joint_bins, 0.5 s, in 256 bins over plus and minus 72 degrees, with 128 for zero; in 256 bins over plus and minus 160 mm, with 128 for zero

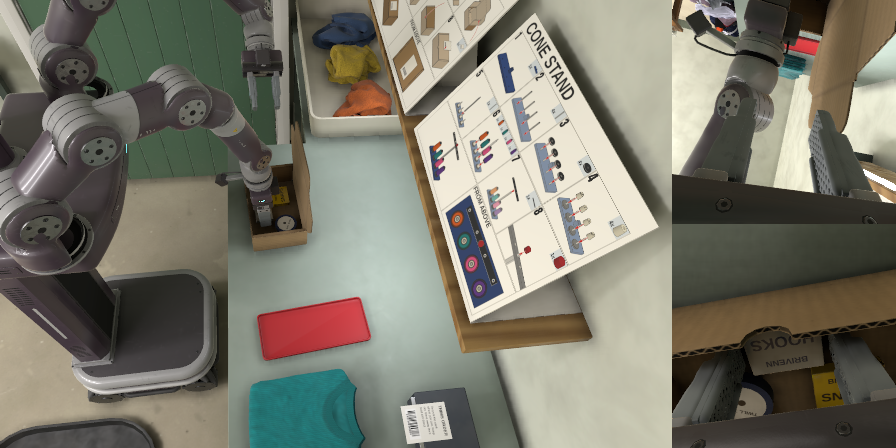R joints -32 54 29 74 -4 21 32, 435 38 19, 5 0 -100, -7 100 0, 66. L joints 25 34 34 75 -126 -79 37, 463 184 253, 2 -87 -50, 100 5 -5, 43. Torso joints 758. Base. Camera 441 -700 1075, 14 53 -83, 99 -15 7

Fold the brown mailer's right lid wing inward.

131 95 133 154 133 123 114 168 128 128 128 128 128 128 128 115 128 128 128 128
